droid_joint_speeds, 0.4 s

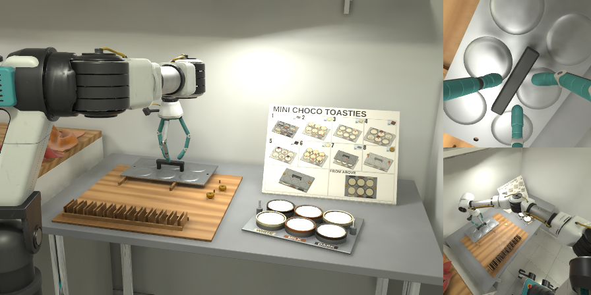R joints 84 27 -92 53 87 -81 43, 748 -285 832, 0 1 -100, 96 -28 0, 41, tips 0 -27 200, 23 13 199, -23 14 199. Torso joints 346. Base. Camera -870 -398 1421, 95 -4 -32, -3 -100 1

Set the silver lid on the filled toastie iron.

[-0.04, -0.02, 0.00, -0.03, -0.03, 0.03, 0.00, 0.76, 0.000, 0.000, 0.000, 0.000, 0.000, 0.000, 0.000, 0.000, 0.000, 0.000, 0.000, 0.000, 0.000]
